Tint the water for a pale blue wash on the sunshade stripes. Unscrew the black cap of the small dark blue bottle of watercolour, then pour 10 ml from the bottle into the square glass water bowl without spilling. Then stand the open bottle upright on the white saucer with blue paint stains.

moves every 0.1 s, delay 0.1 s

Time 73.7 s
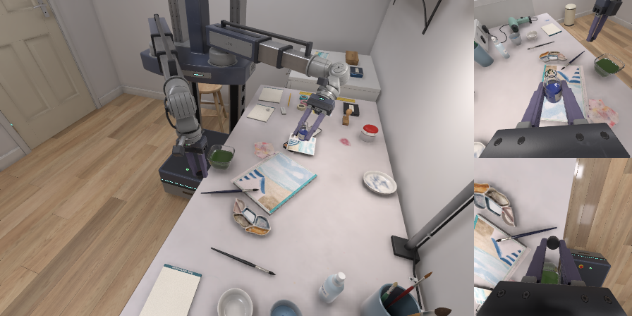C542 R475638378510599494405511529025e460576406 L559613399450559437422500562031e572576456

R508499507496500504500 L555482487493485504500
R507499507496500504500 L556484487493485503500
R507498507496500504500 L556486487494485502500
R507498507496500504500 L556488488495485502500
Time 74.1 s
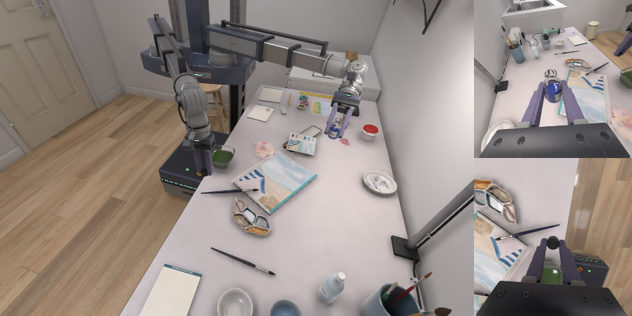C542 R479638381504599489404507528025e466576411 L582607393461549422410500545031e587576458

R507497506496500504500 L557489489496485502500
R508497507496499504500 L557492489497485501500
R507497507496500504500 L558493489498485500500
R507497507496500503500 L558495489498485499500
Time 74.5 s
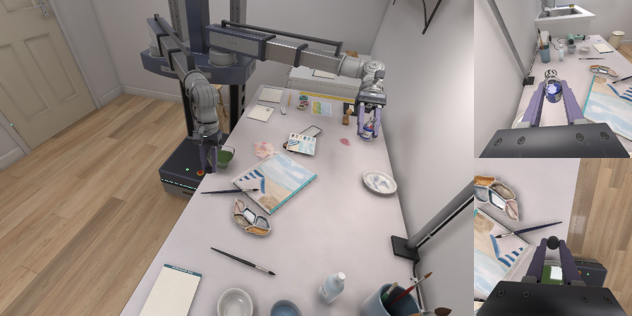C542 R482638384499599483404503528025e472576417 L606603388477543413403500525031e599576458

R507497506496499503500 L556497490499486500500
R506497505496499503500 L547498492500488500500
R504497504497500502500 L534498495500491500500
L517498498500495499500
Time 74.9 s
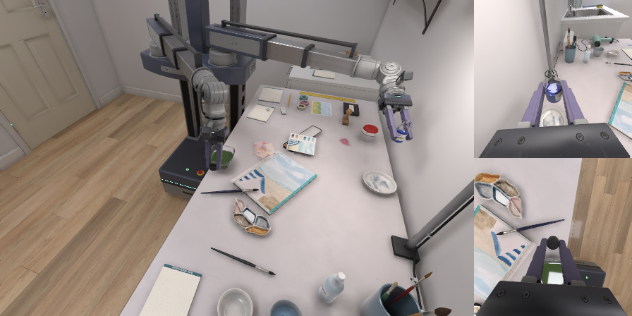C542 R485637386494597478404500527025e477576422 L628603384494542409400500506031e611576455

hold
R499499500 L499498500
hold
hold
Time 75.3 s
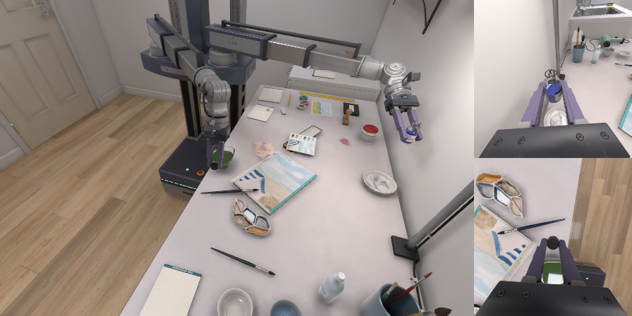C542 R486637386493597477404500527025e478576423 L633603383498542409400500502031e613576454

hold
hold
hold
hold
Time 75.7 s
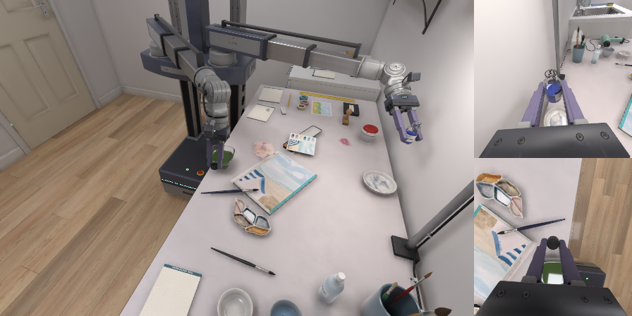C542 R486637386493597477404500527025e478576423 L633603383498542409400500502031e613576454

R500501500 L499500500
R500507500e502509500 L499506500e500509500
R500516501e501517500 L499515500e500517499
R499524501e501522499 L499522500e500522499
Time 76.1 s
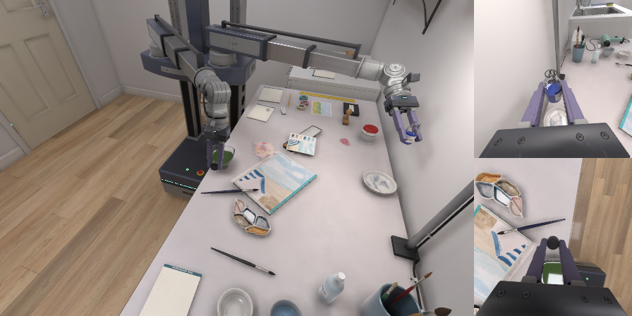C542 R486638386493597477404500527025e478577423 L633604383498542409400500502031e613577454

R499528500e500524497 L499527500e500524498
R499529500e500524497 L499527500e500524498
R499528500e501524498 L499526501e500524499
R499525501e501523501 L499521501e500523501
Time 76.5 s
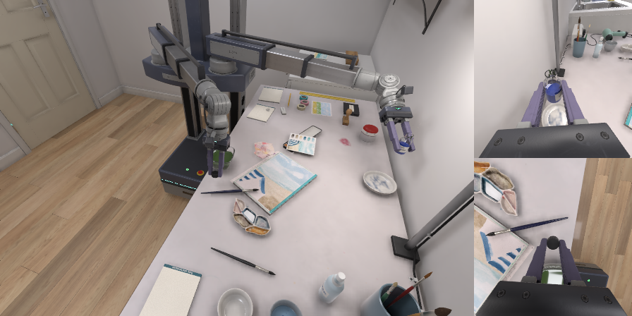C542 R486648386494597478404500527025e478587423 L633614383498543410400501502031e613587454

R499518500e502520503 L499514501e500520502
hold
hold
hold
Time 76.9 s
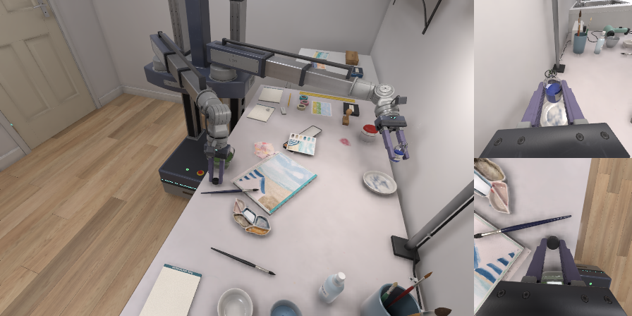C542 R486656386493597477404500527025e478594423 L633621383498542409400500502031e613594454

hold
hold
R499502501507500498500
R499504501515500496500
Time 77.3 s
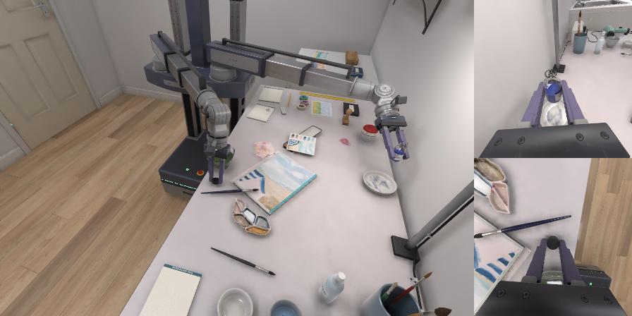C542 R486655386493597477404500527025e478594422 L632621383498542409400500502031e613594454

R500504500517500495500
R500501499515500496524
R500500500509500497500
hold
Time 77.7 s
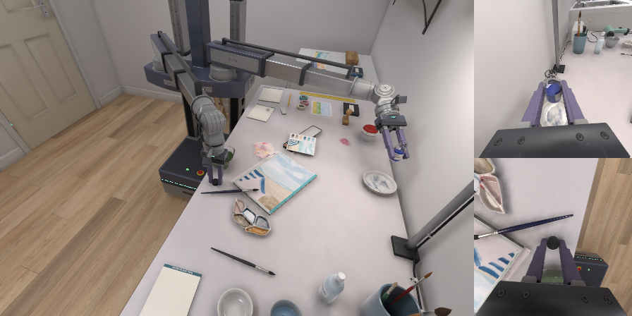C542 R485657386499600497404500527025e475594411 L632621383498542409400501502031e613594454

hold
hold
hold
R499498500499500500500
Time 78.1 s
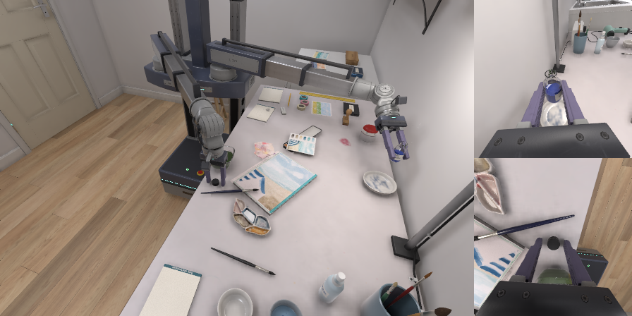C542 R486657386500600500404500527049e475594409 L633621383498542409400500502031e613594454

R499498500496500501500
R500498501492500502500
R500496501488500504500
R499494501484500505500
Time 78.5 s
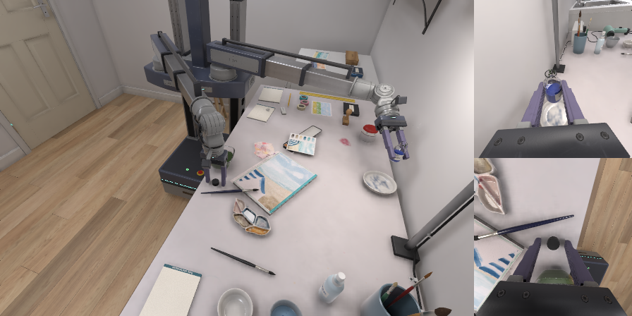C542 R486657386499600495404500527049e475594412 L632621383498542409400500502031e613594454

R498491499482500505500
R496489496482500505500
R489486491483500505500
R477485488484500504500
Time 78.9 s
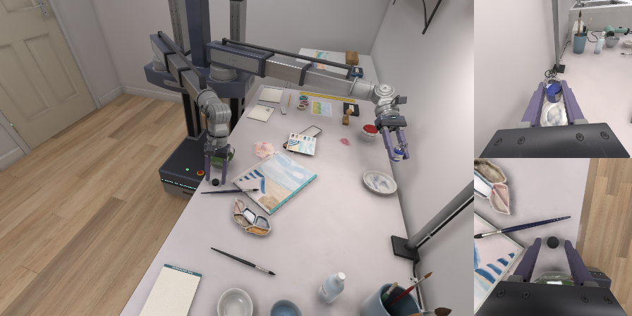C542 R485654385491595469404500527049e478594428 L632621383498542409400500502031e613594454

R463488490488500503500
R452493496494500501500
R447496504
R448498510
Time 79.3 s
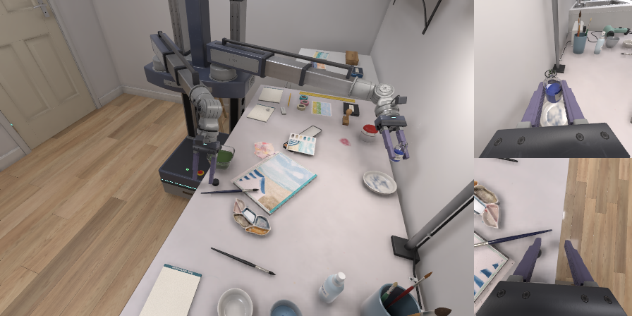C542 R472650382488589457404500527049e469594432 L632621383498542409400500502031e613594454

R449498515
R451498515
R458498513
R469499510
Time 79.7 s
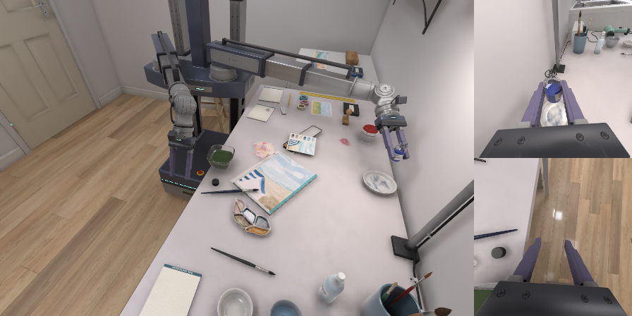C542 R451650387488589456404500527049e450594438 L633621383498542409400500502031e613594454

R484499506
R494499502
hold
hold
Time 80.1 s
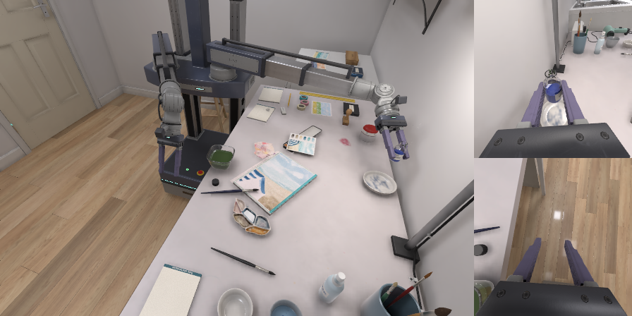C542 R443650390488589456404500527049e443594441 L633621383498542409400500502031e613594454

hold
hold
hold
hold
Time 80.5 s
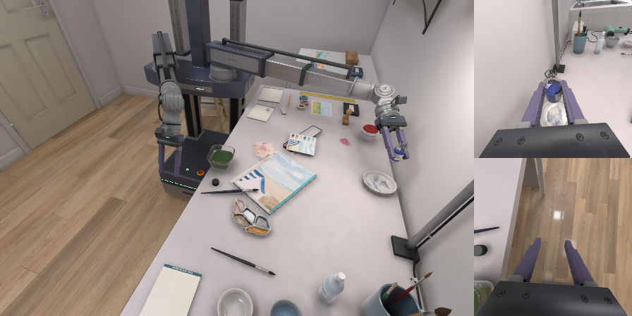C542 R443650390488589456404500527049e443594441 L632621383498542409400500502031e613594454

hold
R500500500 L499499500
R500506500e501507500 L499505500e500507500
R499515500e501516500 L499514500e500516500
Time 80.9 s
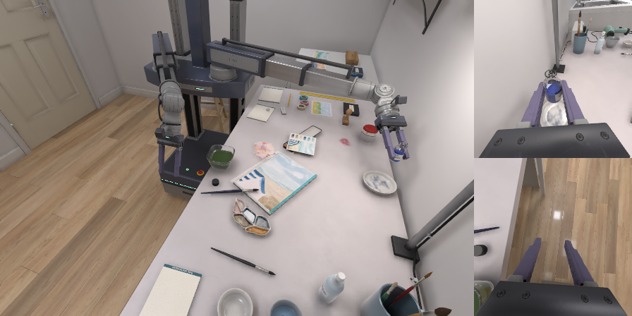C542 R443650390488589456404500527049e443594441 L632621383498542409400500502031e613594454

R499523500e500522498 L500522500e500522499
R499528500e500524496 L500527500e500524499
R499529500e500524496 L499528501e500524499
R499527500e501524498 L499526501e500524499
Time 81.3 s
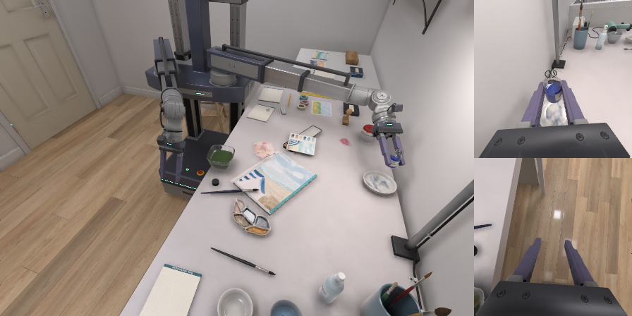C542 R443658390488589457404500527049e443602441 L633629383498543410400500502031e613602454

R499527500e501523499 L499524501e500523500
R500527500e501524500 L499524500e500524500
R500526500e501524500 L499523500e500524500
R500521501e502524504 L499518500e500524501
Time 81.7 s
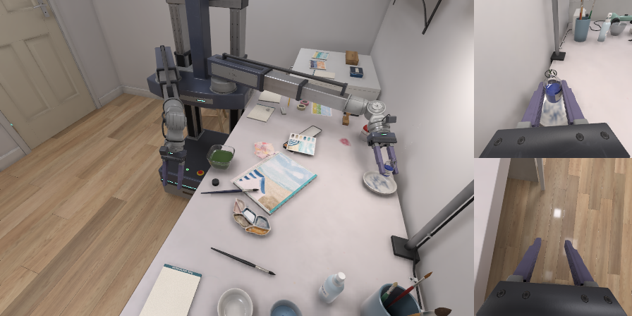C542 R443669390488590458404500527049e443612440 L632640383498544410400500502031e613612454

R499512501498500501500e501515504 L500510501e500515502
L500502501
hold
hold
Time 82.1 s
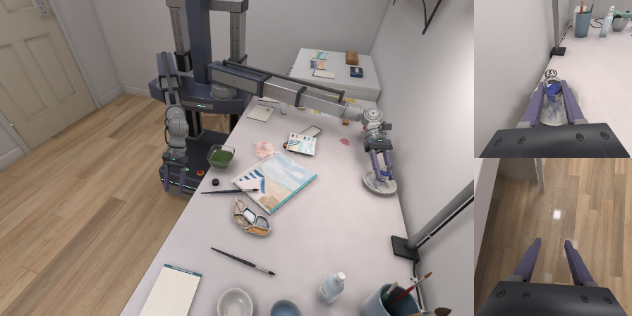C542 R443675390487589456404500527049e443619441 L633646383498542409400500502031e613619454

hold
hold
hold
R499500500
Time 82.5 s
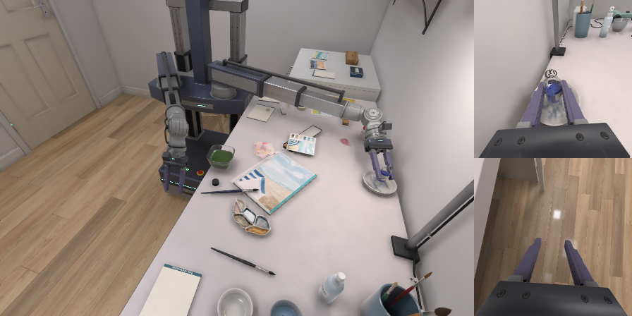C542 R443674390487589456404500527049e444619441 L633645383498542409400500502031e613619454

L499499500
R499501500 L499500500
R500502500 L499501500
R500503500 L499501500
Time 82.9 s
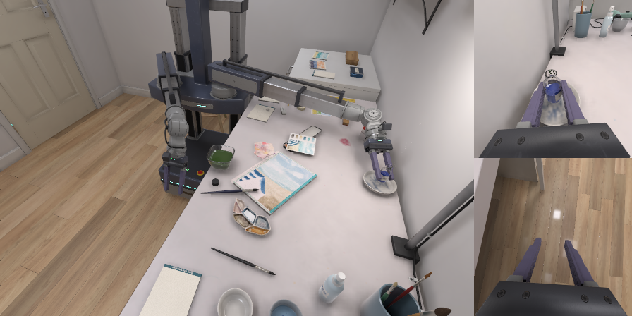C542 R443675390487589456404500527049e443619441 L633646383498542409400500502031e613619454

R500503500 L499502501
R499503500 L499502501
R499504500 L500502501
R499504501 L500503500
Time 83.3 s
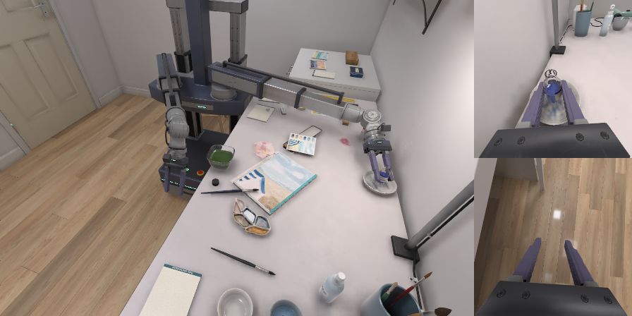C542 R444676390487589456404500527049e444621441 L632647383498542409400500502031e613621454

R499504501 L499503500
R499504500 L499503500
R500505500 L499503500
R500505500 L499503500
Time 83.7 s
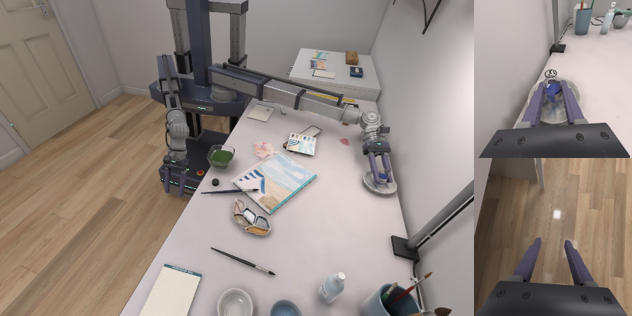C542 R443679390487589456404500527049e443623441 L632650383498542409400500502031e613623454

R500504500 L499503500
R499504500 L499503500
R499504500 L500502500
R499503501 L500502501
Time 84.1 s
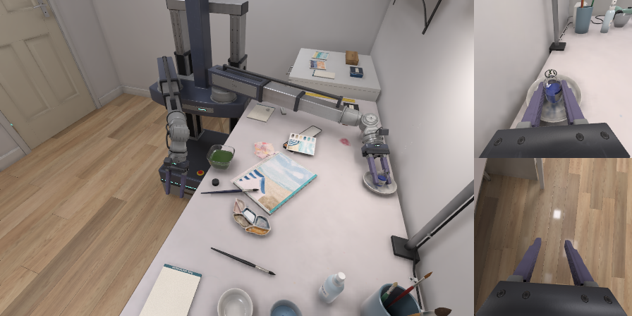C542 R444681390487589456404500527049e444625441 L632651383498542409400500502031e613625454

R500498500 L499498500
hold
hold
hold
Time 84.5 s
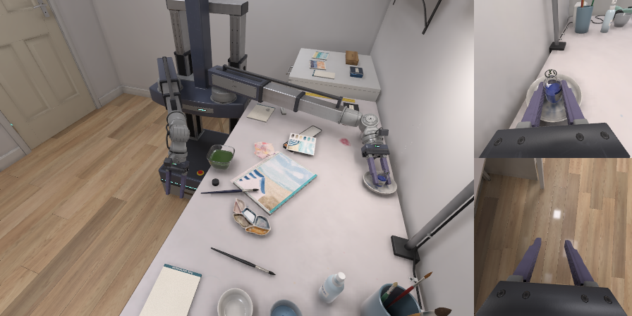C542 R444681389487589456404499527049e444625441 L632652383498542409400500502031e613625454

hold
L499498501500500500525
hold
L500498500
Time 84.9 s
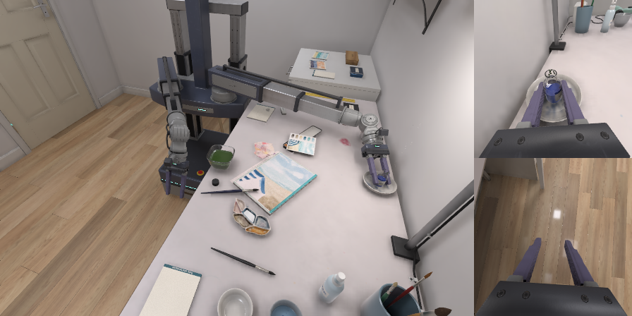C542 R444681390487589456404500527049e444625441 L632652383498542409400500502031e613625454

L500498500
hold
hold
hold
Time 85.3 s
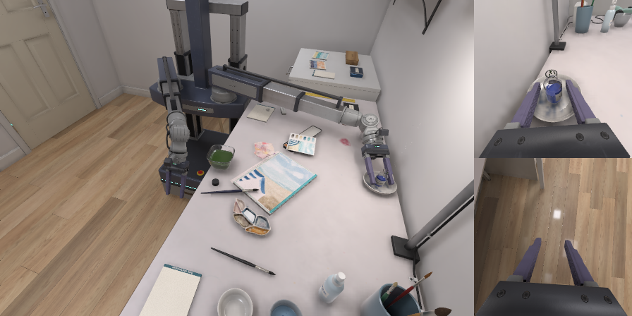C542 R444681390487589456404500527049e444625441 L632652383498542409400500502056e613625454

hold
hold
hold
hold
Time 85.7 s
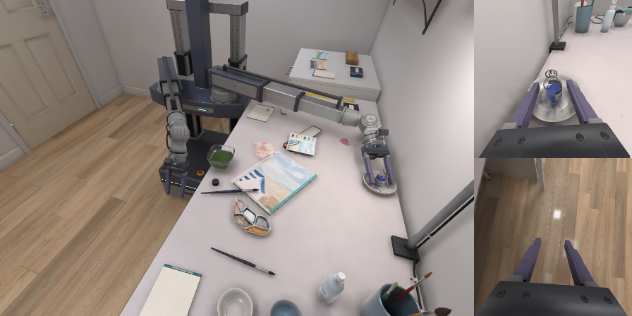C542 R444681390487589456404500527049e444625441 L632652383498542409400500502056e613625454

hold
hold
hold
L500497500
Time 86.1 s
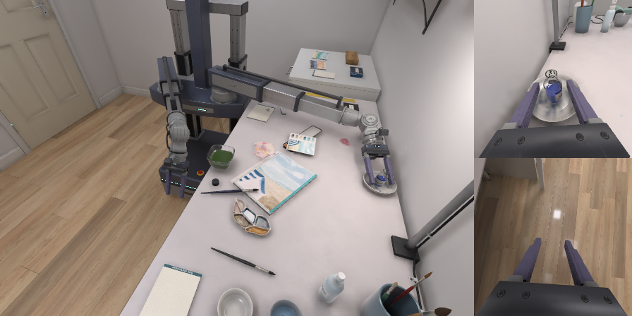C542 R444681390487589456404500527049e444625441 L632652383498542409400500502056e613625454

R499495500e500496500 L500493500e501496500
R499489500e500490500 L500487500e501490500
R499481500e500482500 L499480501e500482500
R499475501e501478502 L499474501e500478501
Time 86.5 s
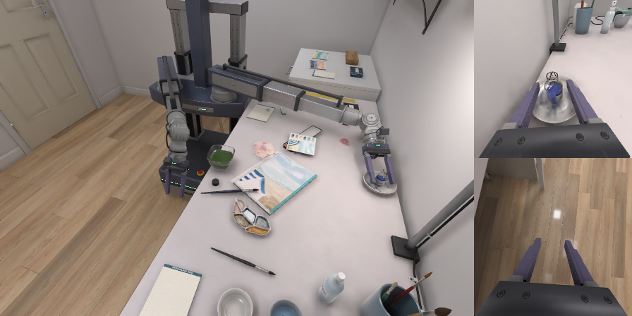C542 R443679389487589456404500527049e444623441 L633650383498542409400500502056e613623454

R499470501e501476504 L499468500e500476502
R500469500e501476504 L499467500e500476501
R500469500e501477503 L499469500e500477501
R500471500e501476501 L499472500e500476500
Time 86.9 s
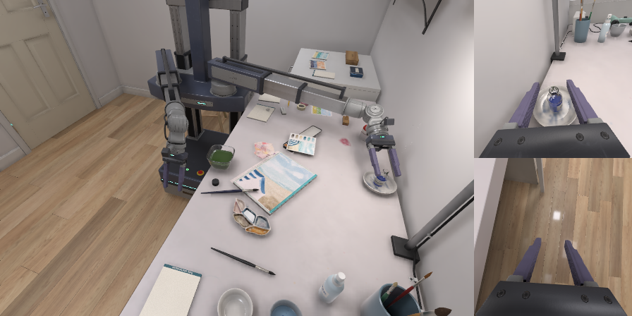C542 R444668390487588455404499527049e444611442 L633638383498540408400500502056e613611455

R499471500e500477500 L499472500e501477500
R499471500e500476500 L499472500e500476500
R499470500e500476501 L499471501e501476501
R499471500e501477501 L500471501e501477501
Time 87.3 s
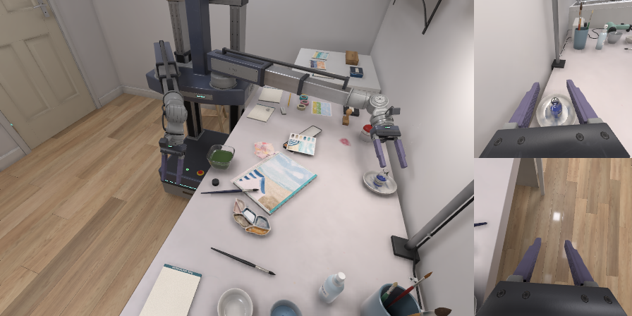C542 R443659390487588455404499527049e444604442 L633629383498540408400500502056e613604454

R499472500e500477500 L500472500e501477500
R499474500e500476498 L499474500e500476499
R499479500e500478496 L499479500e500478498
R500486500e500486497 L499486500e500486499
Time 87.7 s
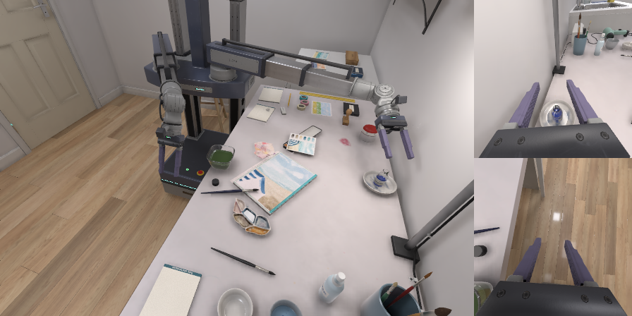C542 R443648389487589455404499527049e444591441 L633618383498541409400500502056e613591454

hold
hold
hold
hold
